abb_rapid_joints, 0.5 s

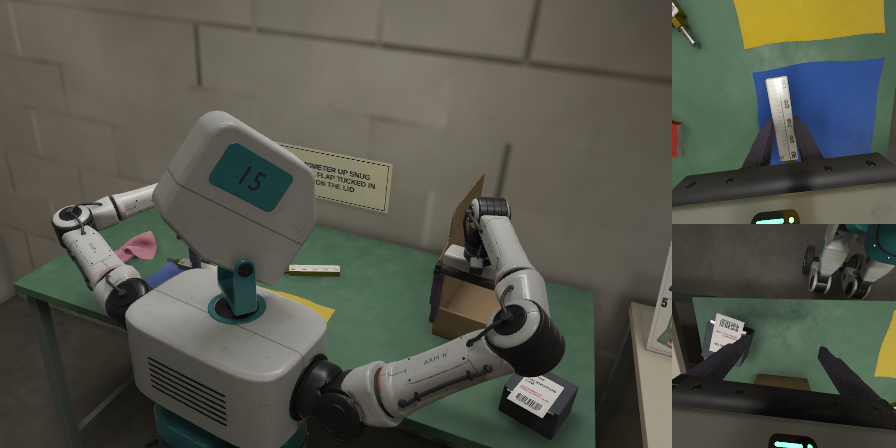R joints -12 130 32 101 -48 95 -151, 378 -337 202, 0 0 -100, 0 100 0, 128. L joints 119 73 -108 101 -81 98 -55, 423 417 53, 1 0 -100, -99 -14 -1, 34. Torso joints 215. Camera -551 -519 901, 78 42 -47, 49 -87 5
T_ROB_R: MoveAbsJ [-12.3,130.4,32.3,101.2,-48.2,95.2,-150.7], vmax, fine, tool0;
T_ROB_R: g_MoveTo 128.0;
T_ROB_L: MoveAbsJ [118.8,73.4,-107.8,100.8,-80.5,97.7,-55.3], vmax, fine, tool0;
T_ROB_L: g_MoveTo 33.8;
Set_torso [215.3];

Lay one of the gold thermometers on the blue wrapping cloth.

T_ROB_R: MoveAbsJ [-12.3,130.4,32.3,101.2,-48.2,95.2,-150.6], vmax, fine, tool0;
T_ROB_L: MoveAbsJ [118.3,81.7,-107.2,110.5,-82.5,98.7,-55.3], vmax, fine, tool0;
T_ROB_L: g_MoveTo 30.5;
